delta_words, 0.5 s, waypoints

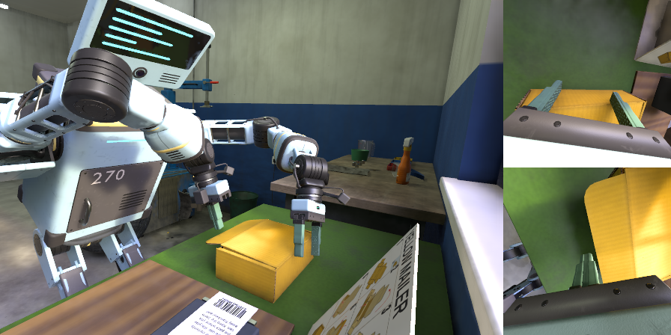R -80 296 721, 29 96 -2, 80 -25 -54, 0. L 153 312 616, -3 92 -39, -58 -34 -74, 90. Base. Camera 375, 1 18 98, 100 -5 0

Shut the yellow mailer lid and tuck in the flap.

R right 28 down 12 near 20 tipaway 0 open 1 L right 0
